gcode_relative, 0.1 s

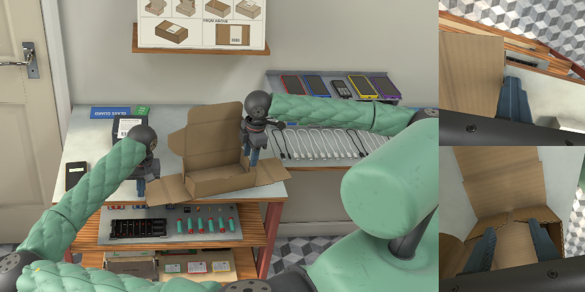R 784 -107 77, 0 0 -100, -100 2 0, 45. L 789 261 13, 1 3 -100, 19 98 3, 0. Base. Camera -291 508 1062, 72 -33 -61, -36 -93 8

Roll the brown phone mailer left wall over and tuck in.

T1 G91 G1 X0.0 Y0.0 Z0.0 A0.0 B0.0 C0.0 S46.8
T2 G91 G1 X0.1 Y-2.3 Z0.3 A0.0 B0.0 C0.0 S0.1
